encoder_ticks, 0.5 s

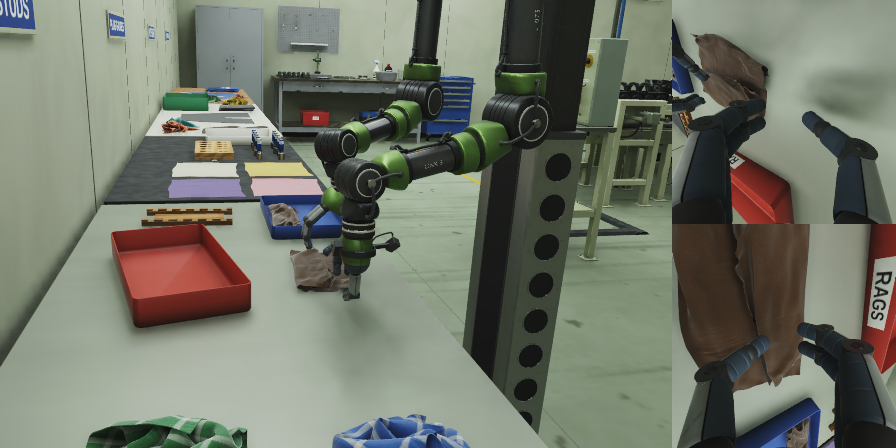R joints -38 -5 87 9 -93 38, 383 -9 879, 43 0 -90, 90 -1 43, 30, tips 0 -24 146, 12 23 147, -12 23 147. L joints 11 -11 90 -4 -78 -100, 370 203 874, 0 -59 -81, 0 81 -59, 40, tips 0 29 146, 12 -28 147, -12 -28 147. Torso joints 830. Base. Camera 637 1257 1316, -22 -93 -29, -98 21 4
1614,1997,3033,2150,988,2483,30,0,-24,146,12,23,147,-12,23,147,2172,1921,3078,2001,1155,906,40,0,29,146,12,-28,147,-12,-28,147,830,0,0,2048

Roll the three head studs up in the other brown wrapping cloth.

1623,2009,3014,2169,965,2475,30,0,-25,146,12,23,147,-12,23,146,2172,1921,3078,2002,1155,905,40,0,29,146,12,-28,147,-12,-28,147,830,0,0,2048
